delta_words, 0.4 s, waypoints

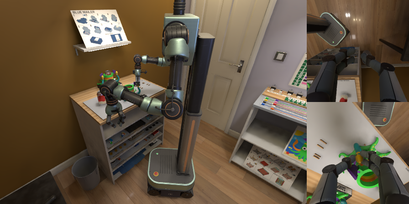R -135 637 1307, -2 100 -6, 2 -6 -100, 10, tips 0 -13 145, 12 13 146, -12 15 146. L -200 581 669, 4 100 2, -79 4 -62, 13, tips 0 16 145, 12 -15 147, -12 -15 147. Base. Camera 1625, 1 54 84, 100 -1 0

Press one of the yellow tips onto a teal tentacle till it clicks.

R right 0 open 9t500496501i500504500m500504500 L right 0 tipaway 0 close 1t500500500i500500500m500501500 B500500500
